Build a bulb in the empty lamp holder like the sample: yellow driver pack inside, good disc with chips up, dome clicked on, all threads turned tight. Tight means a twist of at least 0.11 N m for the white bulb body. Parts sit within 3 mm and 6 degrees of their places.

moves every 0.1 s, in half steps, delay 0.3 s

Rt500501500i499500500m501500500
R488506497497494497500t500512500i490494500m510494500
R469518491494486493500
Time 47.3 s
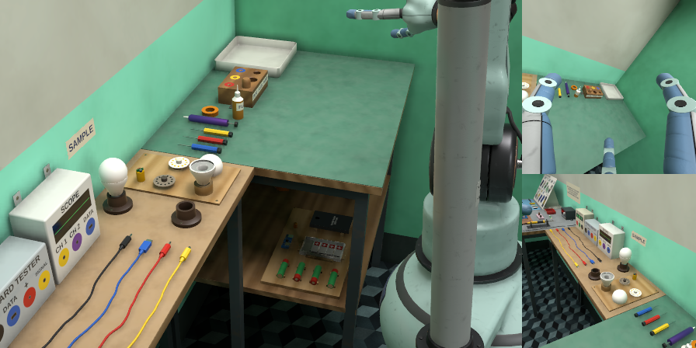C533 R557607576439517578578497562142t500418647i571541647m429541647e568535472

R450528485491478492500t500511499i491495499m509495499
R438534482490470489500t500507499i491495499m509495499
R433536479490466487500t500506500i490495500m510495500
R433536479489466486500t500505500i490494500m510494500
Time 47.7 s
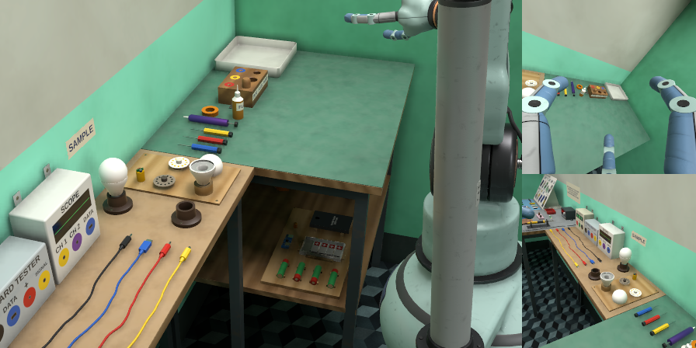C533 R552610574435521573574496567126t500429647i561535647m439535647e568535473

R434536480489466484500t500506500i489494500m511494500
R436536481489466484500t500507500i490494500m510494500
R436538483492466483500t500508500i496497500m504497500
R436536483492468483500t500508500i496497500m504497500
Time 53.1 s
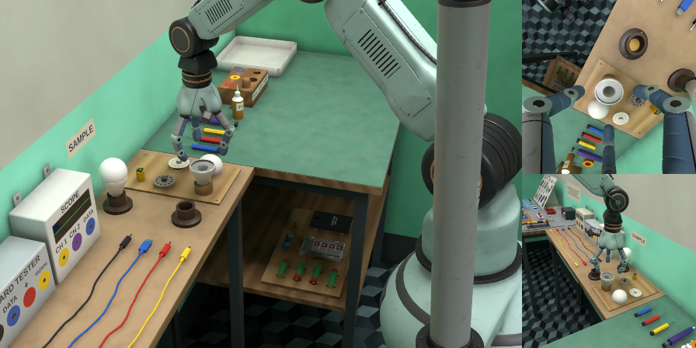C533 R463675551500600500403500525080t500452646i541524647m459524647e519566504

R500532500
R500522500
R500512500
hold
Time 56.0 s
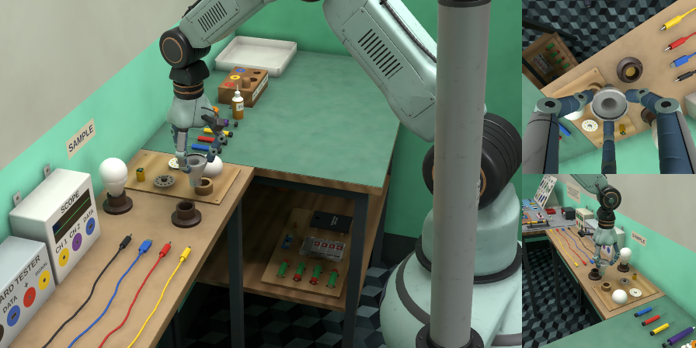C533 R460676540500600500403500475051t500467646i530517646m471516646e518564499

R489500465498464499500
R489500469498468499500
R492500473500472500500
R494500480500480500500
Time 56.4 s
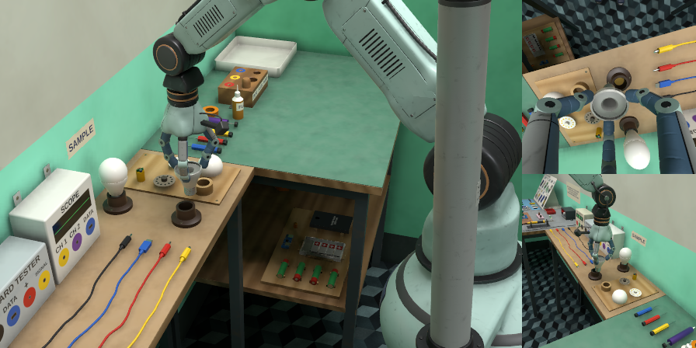C533 R457676532500600500414500449051t500467646i530517646m471516646e517563495

hold
hold
hold
hold
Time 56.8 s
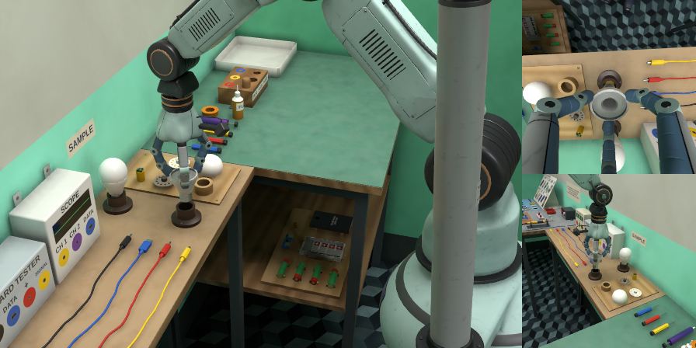C533 R456676527500600500424500435051t500467646i530517646m471516646e517562493

hold
Ri487491496m512494496
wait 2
R500512500t500515495i481487492m518490493
R498524499t500517494i479486491m520489492
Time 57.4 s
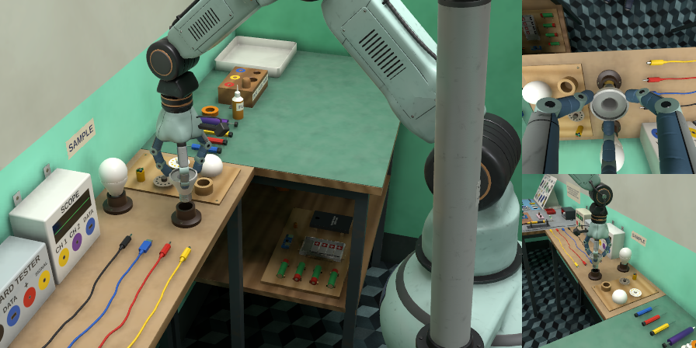C533 R456676527500600500424500435051t500467646i530517646m471516646e517562493

R498528499
R500524500
R500520500
R500516500
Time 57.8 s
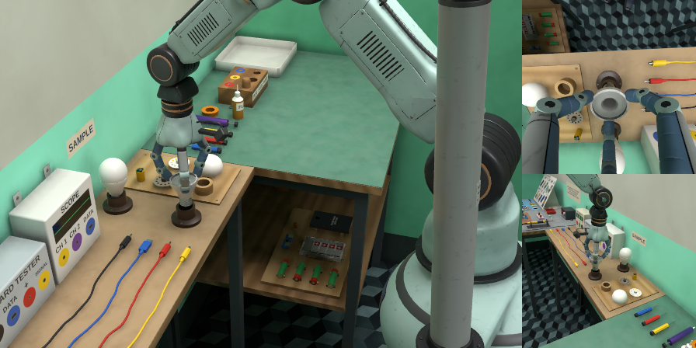C533 R456680527500600500424500435051t500467646i530517646m472516646e515563493

R500508500
hold
hold
R500504500500522500500
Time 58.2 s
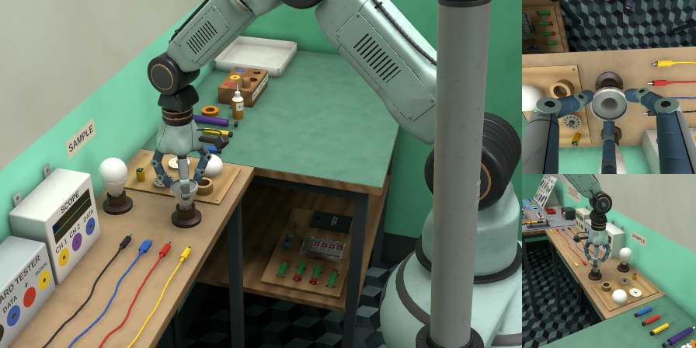C533 R456683527500600500424500435050t500467646i530516646m473516646e514565494

R500504500500546500500
R501504498500574500500
R501504498501596498500
R500504500501606498500
R498504499500606500500
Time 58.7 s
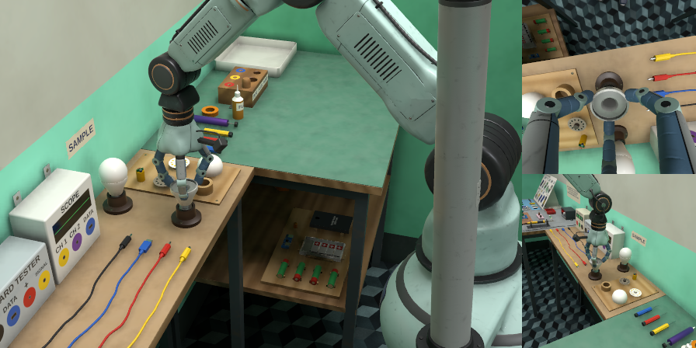C533 R456683527500600500415500448050t500467646i530516646m473516646e514565494

R498504499500606500500m518488493
R498504499500606500500
R498502499500604500500
R498502499498606499500
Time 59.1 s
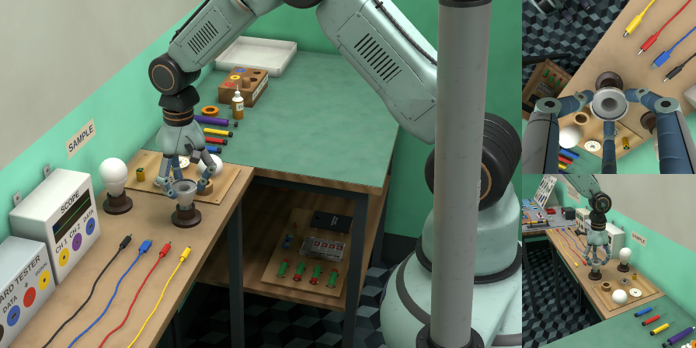C533 R456684527500600500402500519050t500467646i530516646m472516646e514565494

R498502499498608499500
R498502499500608500500
R498502499500608500500
R497502501500604500500
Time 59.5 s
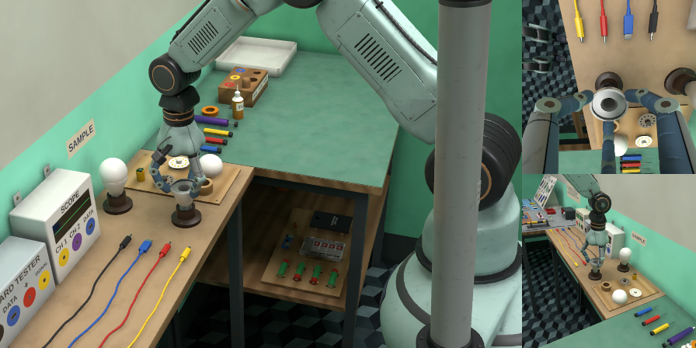C533 R456684527500600500444500583050t500467646i530516646m472515646e514565494

R497502501500606500500
R497502501500606500500
R497502501500608500500
R497500501500608500500
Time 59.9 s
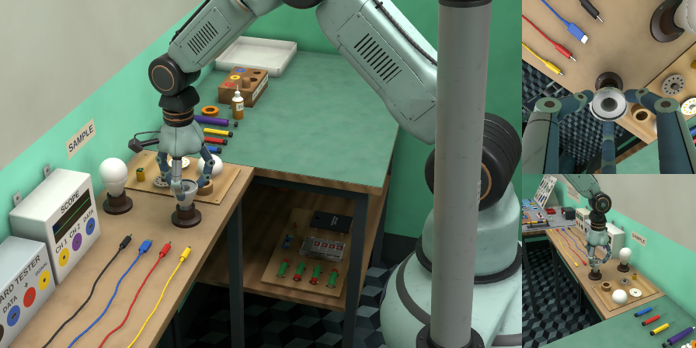C533 R456684527500600500520500598050t500466646i529516646m472515646e514565494

R497500501502606501500
R497500501502606501500
R499500502501606503500
R498500504499600502500
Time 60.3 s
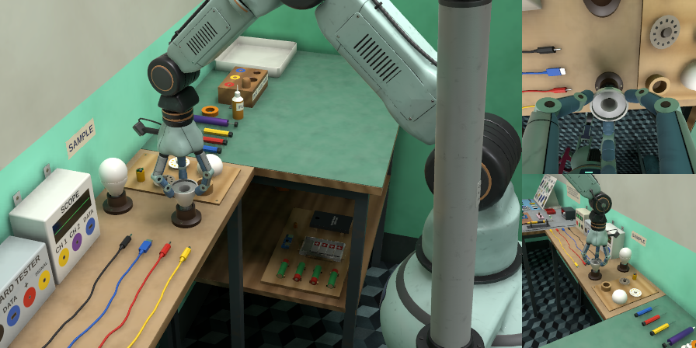C533 R456684526501600500584500555051t500467646i529517646m471515646e514566494

R499500502500562500500t501518494m520490492
R499500502
R499500502502504501500
hold
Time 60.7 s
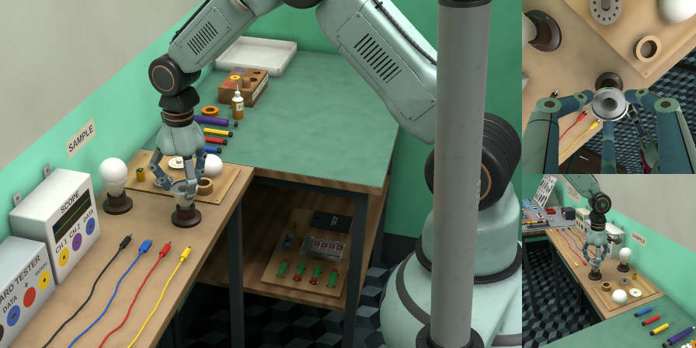C533 R456684526500600500598500481051t500467646i529517646m471515646e514565494

hold
Rt500513496i485489495m515492495
R499500502500498500500t500505499i495496499m505497499
R499500502500496500500t500499500i501500500m499500500
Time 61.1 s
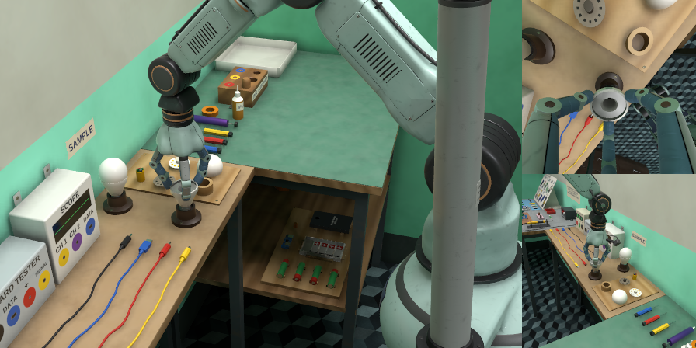C533 R456684526500600500596500471051t500467646i529517646m472516646e514565494

R499500502500486500500t500497500i502501500m497502500
R499500502500448500500t500495500i504502500m496503500
R499500502500410500500t500494500i505502500m495504500
R500500500500394500500t500496500m496504500
R500500500499390502500i502501500m498502500
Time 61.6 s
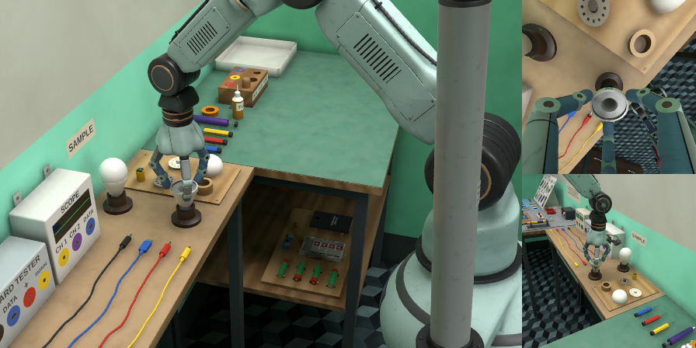C533 R456684527500600500598500481056t500464646i531518647m469517647e514565494

R500500500499390502500
R500500500500390500500
R500500500500388500500
R500500500500390500500
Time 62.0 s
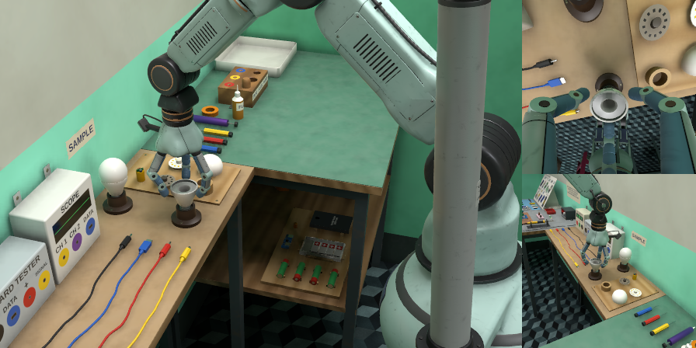C533 R456684527500600500583500556065t500460646i535520647m465521647e514566494

R500500500500390500500
R500500500500390500500
R500500500499390502500
R500498500499390502500
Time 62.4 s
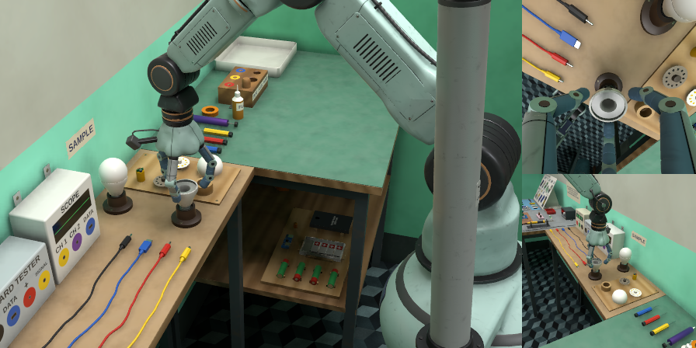C533 R456684527500600500514500599065t500460646i535520647m465521647e514566494

R500498500500390500500
R500500500500390500500
R500502500500388500500
R500500500500388500500
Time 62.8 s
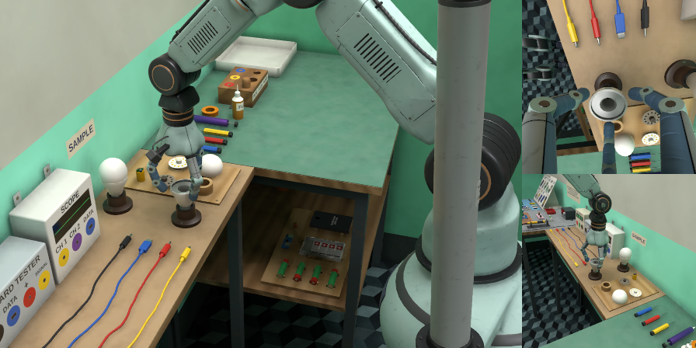C533 R456684527500600500437500577065t500460646i535520647m465521647e514565494

R500500500500390500500
R500500500500390500500
R500500500500388500500
R500500500500390500500
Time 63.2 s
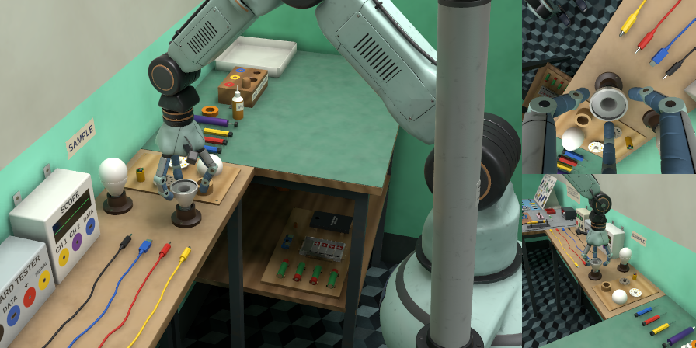C533 R456684527500600500400500506065t500460646i535520647m465521647e514565494

R500500500500392500500
R500498500500390500500
R500498500500388500500
R500500500500390500500
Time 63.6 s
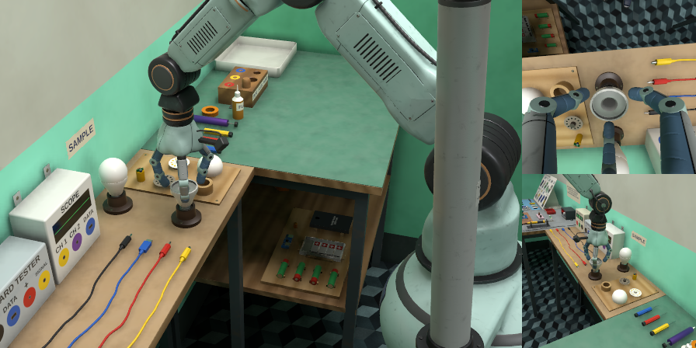C533 R456684527500600500428500430065t500460646i535520647m465521647e514565494

R500500500500388500500
R500500500500390500500
R500500500500392500500
R500500500500396500500
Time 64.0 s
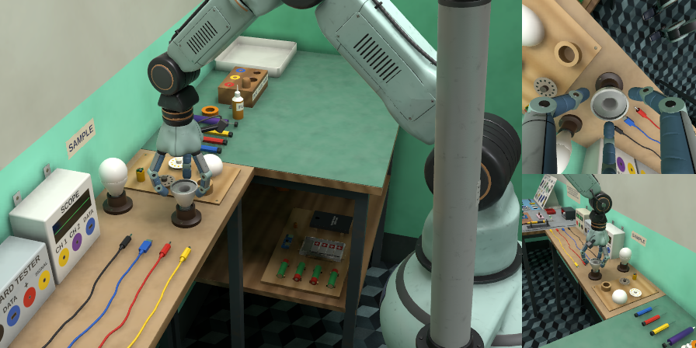C533 R456684527500600500504500400065t500460646i535520647m465521647e514565494

R500500500499436502500
R500500500499476502500
hold
hold
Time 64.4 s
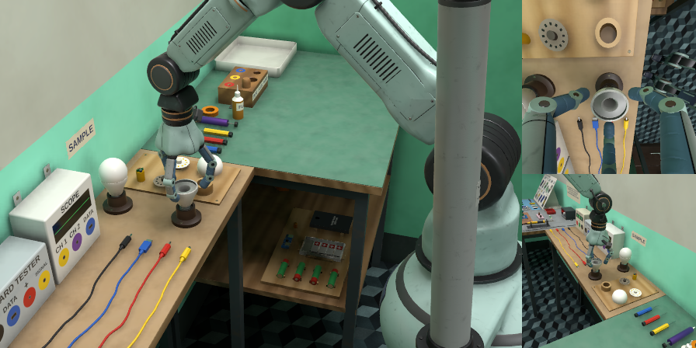C533 R456683527500600500572500430065t500460646i535520647m465521647e514565494

Rt500506500i495497500m505497500
R500500500500504500500t500512500i490494500m510494500
Ri490494500m510494500
R500500500500508500500t500512500i493496500m510494500
R500500500500520500500t500503499i494497498m506496498
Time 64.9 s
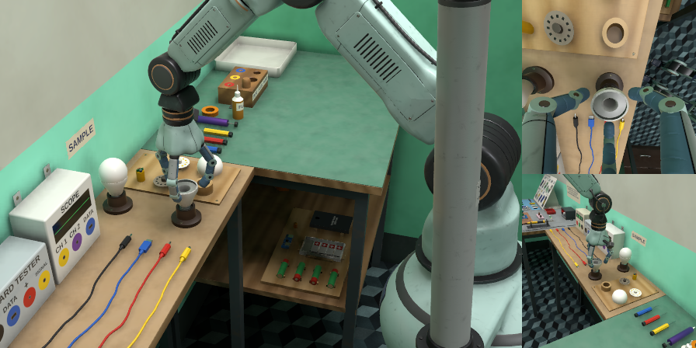C533 R456683527500600500575500433064t500461646i534520647m465520647e514565494

R500502500500538500500t500508496i487493495m512492495
R501502498501566498500t500512494i481490492m517489492
R500500500501592498500t500513495i482491493
R500500500500606500500
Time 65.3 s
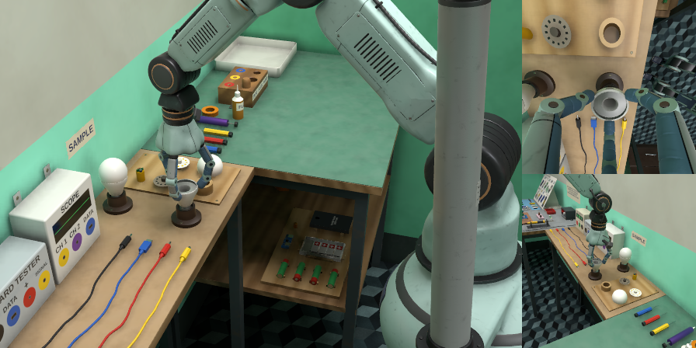C533 R456683527500600500569500427052t500468648i530517648m470518648e514565494

R500500500500608500500
R500500500500608500500
R498500499500606500500
R498500499500606500500
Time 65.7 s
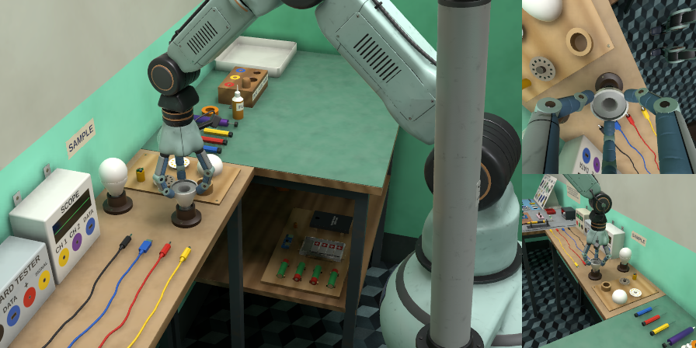C533 R456684527500600500513500401051t500467646i529516647m471517647e514565494

R498500499500608500500
R499500502500610500500
R499500502500606500500
R497500501500606500500
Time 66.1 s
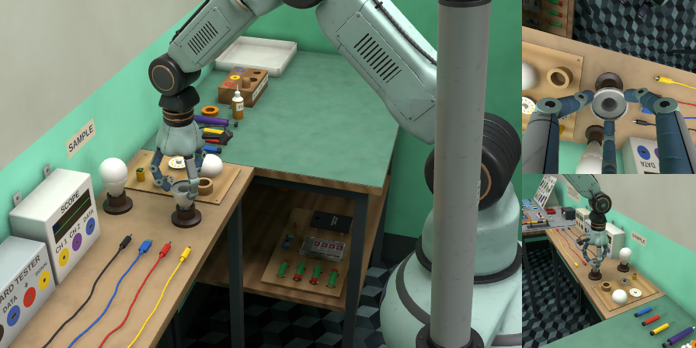C533 R456684527500600500438500422051t500467646i530516647m471517646e514565494

R497500501500606500500i483493494m515489494
R497500501500610500500
R497500501500610500500
R499500502500606500500
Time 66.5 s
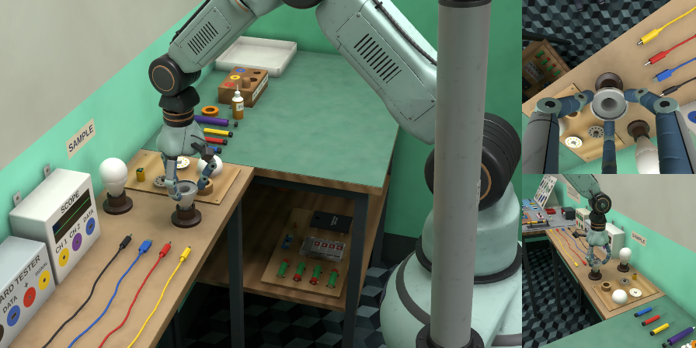C533 R456684527500600500400500491051t500467646i530516647m471517646e514565494

R499500502500606500500
R499500502500608500500
R499500502500608500500
R499500502500608500500
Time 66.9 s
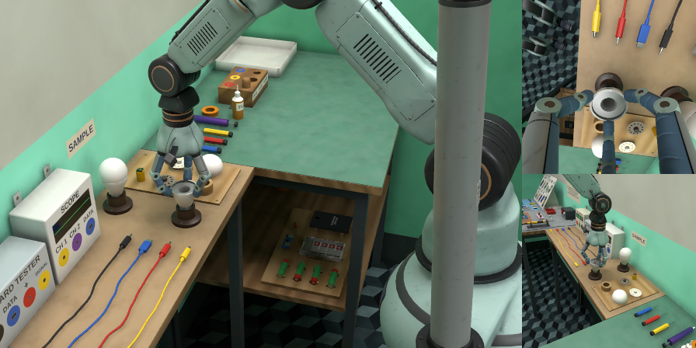C533 R456684527500600500425500566051t500466646i529516646m471516646e514565494

R499500502500608500500
R499500502500606500500
R500500500500608500500
R500500500501608498500
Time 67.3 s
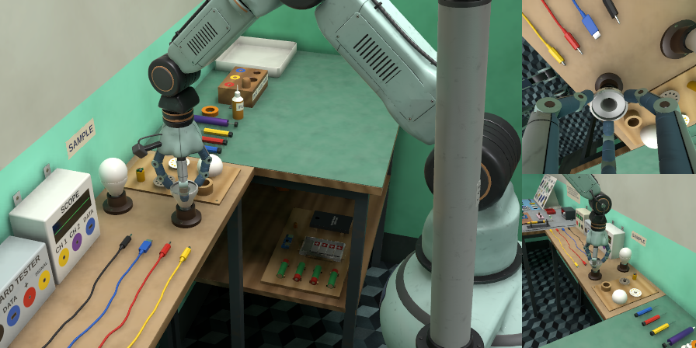C533 R456684527500600500497500600051t500466646i529516646m470516646e514566494

R500500500501608498500
R500500500500608500500
R500500500502608501500i485491495m517491494
R500500500500608500500
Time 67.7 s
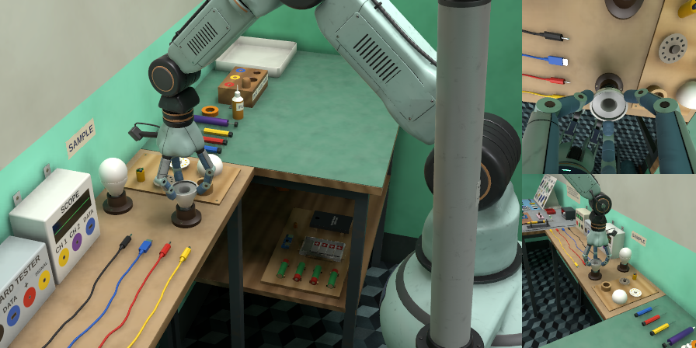C533 R456684527500600500569500572051t500467646i528516646m470516646e514566494

R500498500500600500500
R500500500500564500500
hold
hold
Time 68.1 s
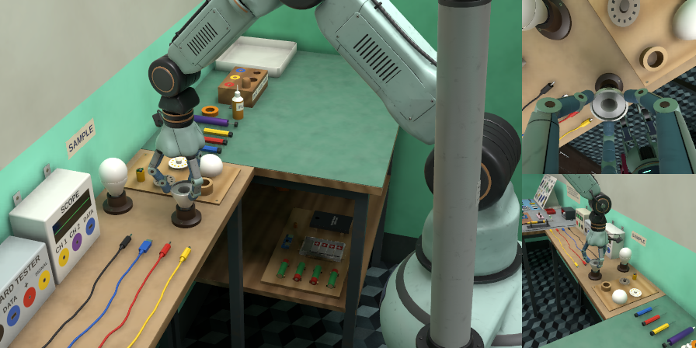C533 R456684527500600500600500499051t500467646i529516646m470517646e514566494

hold
Rt500507498i492496497m508494497
Rt500499500i499500500m501500500
R500498500500496500500t500498500i502501500m498501500
R500498500500486500500t500496500i503502500m497502500
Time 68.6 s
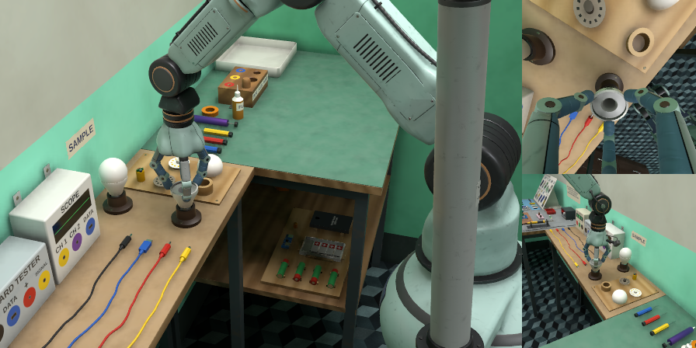C533 R456684527500600500596500472051t500467646i529516646m471517646e514566494

R500500500500450500500t500494500i505503500m495503500
R500500500500414500500i505503500
R500500500500398500500i503502500m498501500
R500500500500394500500i501501500
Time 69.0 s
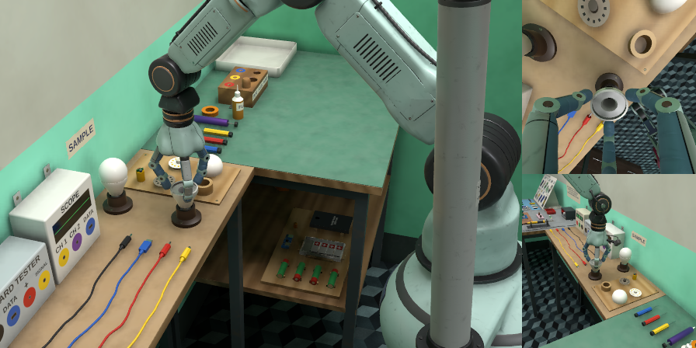C533 R456684527500600500598500481057t500464646i532518647m468519647e514565494

R500500500500392500500
R500500500500392500500
R500500500500394500500
R500500500500392500500
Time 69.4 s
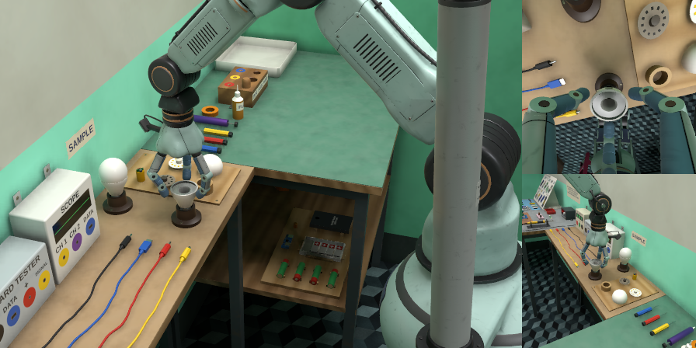C533 R456684527500600500584500554065t500460646i535520647m465520647e514566494

R500500500500392500500
R500500500500392500500
R500500500500394500500
R500500500498394499500
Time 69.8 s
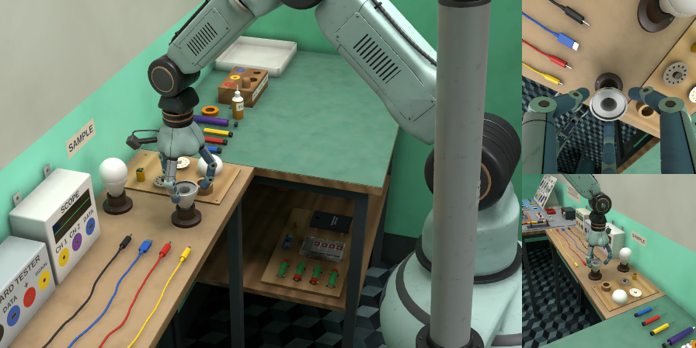C533 R456684527500600500518500598065t500459646i535520647m465520647e514566494

R500500500498392499500
R499500502500392500500
R500500500499392502500
R500500500500394500500
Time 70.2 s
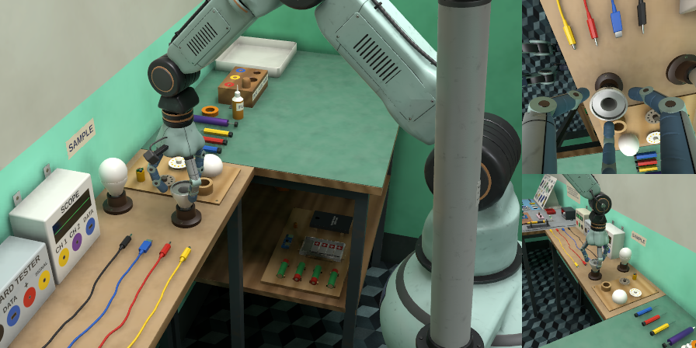C533 R456684527500600500442500582065t500459646i535520647m465520647e514566494

R500500500500392500500
R500500500500392500500
R500500500500392500500
R500500500500394500500
